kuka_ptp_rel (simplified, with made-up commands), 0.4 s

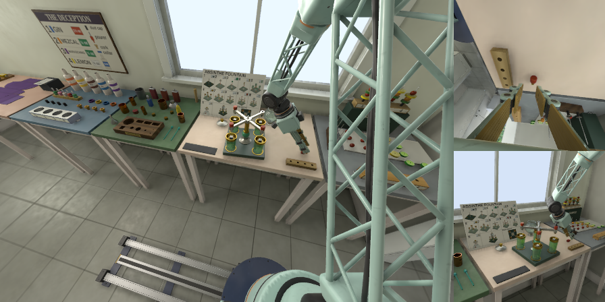R joints -15 40 113 -51 53 -32, 701 -39 67, -3 -65 -76, 100 -4 0, 38. Torso joints 32. Base. Camera 56 229 660, 64 16 -75, 25 -97 0

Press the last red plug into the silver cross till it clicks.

PTP_REL {A1 0.09, A2 2.22, A3 -0.46, A4 -1.52, A5 -1.31, A6 1.56}
